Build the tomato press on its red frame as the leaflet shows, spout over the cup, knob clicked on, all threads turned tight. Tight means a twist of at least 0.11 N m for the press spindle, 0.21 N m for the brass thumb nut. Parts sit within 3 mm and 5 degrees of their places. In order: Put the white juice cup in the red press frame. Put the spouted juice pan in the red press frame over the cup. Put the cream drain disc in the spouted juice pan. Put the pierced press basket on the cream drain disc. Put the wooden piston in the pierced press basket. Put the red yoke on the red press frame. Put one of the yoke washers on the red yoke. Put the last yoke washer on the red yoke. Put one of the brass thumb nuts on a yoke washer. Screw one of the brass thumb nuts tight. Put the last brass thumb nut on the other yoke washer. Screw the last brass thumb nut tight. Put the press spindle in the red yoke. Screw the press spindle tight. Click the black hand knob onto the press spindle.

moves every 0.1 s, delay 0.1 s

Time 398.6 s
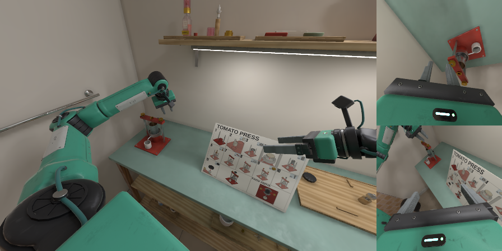C536 R567569322441558556578524557110e631609240 L471592412506591541409522464034e391570345

B509468500
B511463500
B512458500
B514453501
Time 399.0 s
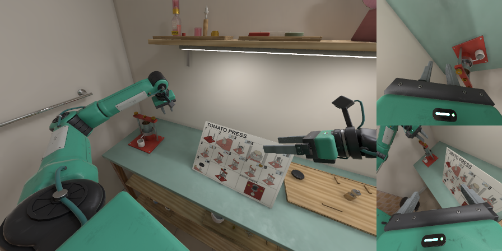C536 R566569322441558556578524557110e631609240 L471592412506591541409522464034e391570345

B515448501
B516444500
B517440500
B519437500
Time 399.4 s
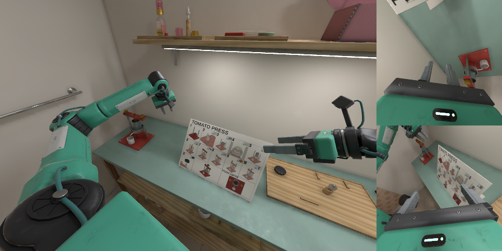C536 R566569322441558556578524557110e631609240 L471592412506591541409522464034e390570345

B519434500
B520432500
B520430500
B521429501
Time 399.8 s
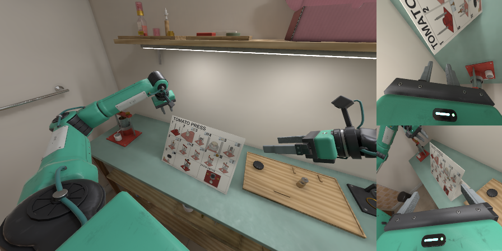C536 R566569322441558556578524557110e631609241 L470592412506591541409522464034e390570345

B521428501
B522427500
B521427500
B521427500
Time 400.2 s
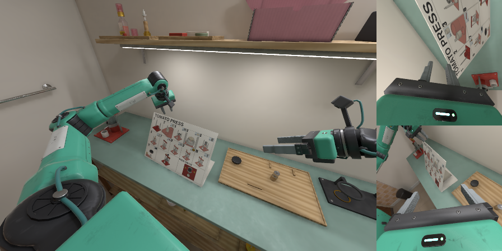C536 R566569322441558556578525557110e630609241 L470592412506591541409522464034e390570345

B521428500
B520430500
B519433501
B519435500
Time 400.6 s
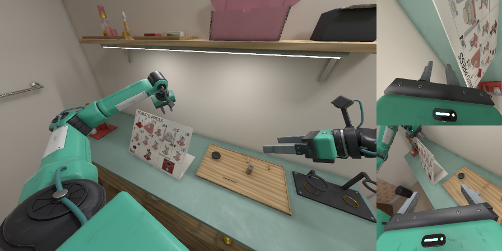C536 R566569322441558556578525557110e630609241 L470592412505591541409522464034e389570345

B519438500
B517442500
B516446500
B514450500
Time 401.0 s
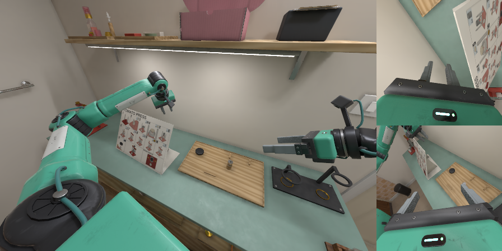C536 R566569322441558556578525557110e630609241 L470592412505591541409522464034e389570345

B513454501
B512459501
B511464500
B509470500
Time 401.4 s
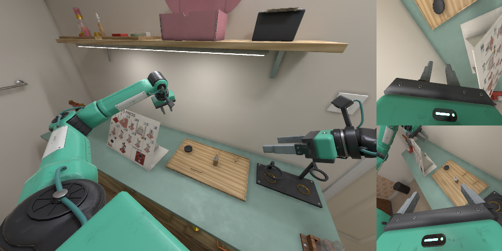C536 R566569322441558556578525557110e630609241 L470592412505591541409522464034e389570345

B507476500
B505482500
B503488500
B502493500
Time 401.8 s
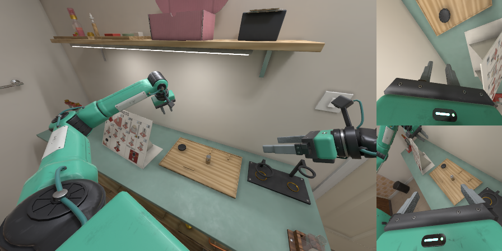C536 R566569322441558556578525557110e630609241 L470592412505591541409522464034e389570345

hold
hold
hold
hold
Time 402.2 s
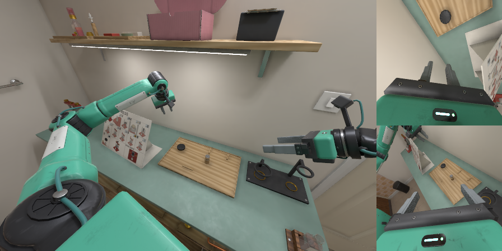C536 R566569322441558556578524557110e631609241 L470592412506591541409522464034e390570345

hold
hold
L504499496500498499500
L508499493500495497500
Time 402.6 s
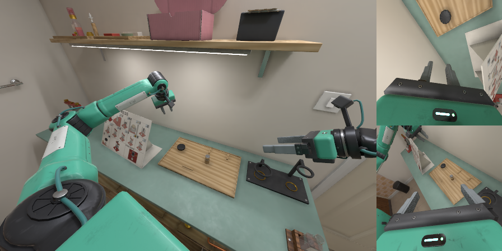C536 R566569322441558556578524557110e630609241 L471592412506591541410523463034e390570345

L515501489499491495500
L521503485498488493500
L526505482498486491500
L528506482498484490500
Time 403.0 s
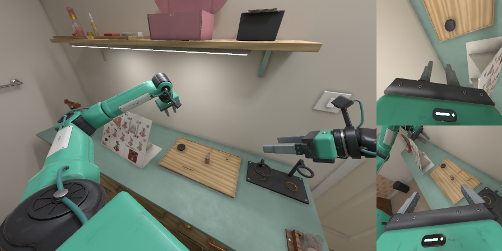C536 R566569322441558556578525557110e630609241 L479594407508591540420530448034e394572347

L528508482497484490500
L527510482497484491500
L527511482497484491500
L527512482497484491503
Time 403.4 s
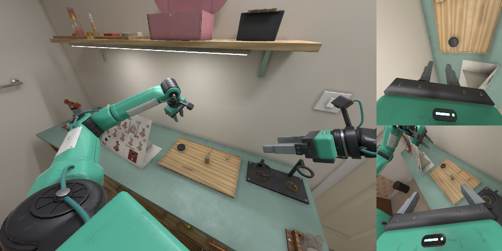C536 R566569322441558556578525557110e630609241 L490598400511592539439537430034e400576351

L527513483496484491500
L527514483494484491500
L525514483493484493500
L524514483492484495503
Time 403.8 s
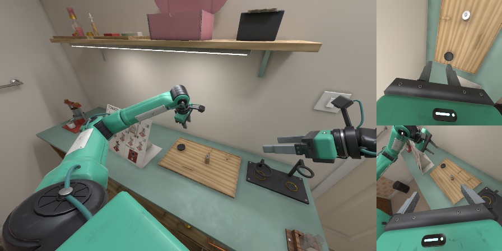C536 R566569322441558556578524557110e630609241 L501604393513593534462537415037e408582354

L523515484491484496500
L522516485490485496500
L520517486490485498500
L519517486490485499500
